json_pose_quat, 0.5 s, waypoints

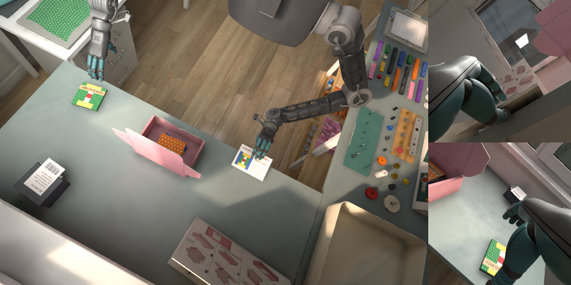R 463 -456 955, 7 0 -100, 97 21 7, 96, tips 15 -22 117, 21 116 118, 4 116 119, -12 117 116. L 447 210 803, 92 0 -39, -39 0 -92, 17, tips 15 -28 125, 21 -59 126, 4 -61 125, -13 -58 122. Base. Camera 875 86 1814, -36 -5 -93, -45 89 13
{"right": {"position": [0.463, -0.456, 0.955], "rotation": [0.025, 0.626, 0.779, 0.023], "gripper": 0.096, "thumb": [0.015, -0.022, 0.117], "index": [0.021, 0.116, 0.118], "middle": [0.004, 0.116, 0.119], "ring": [-0.012, 0.117, 0.116]}, "left": {"position": [0.447, 0.210, 0.803], "rotation": [0.390, -0.590, 0.591, -0.389], "gripper": 0.017, "thumb": [0.015, -0.028, 0.125], "index": [0.021, -0.059, 0.126], "middle": [0.004, -0.061, 0.125], "ring": [-0.013, -0.058, 0.122]}, "base": [0.000, 0.000, 0.000]}

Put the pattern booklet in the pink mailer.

{"right": {"rotation": [0.026, 0.625, 0.780, 0.022], "ring": [-0.012, 0.118, 0.115]}, "left": {"position": [0.446, 0.211, 0.807], "rotation": [0.390, -0.589, 0.591, -0.389], "gripper": 0.001, "thumb": [0.015, -0.034, 0.125], "index": [0.021, -0.051, 0.126], "middle": [0.004, -0.051, 0.125], "ring": [-0.013, -0.051, 0.122]}}
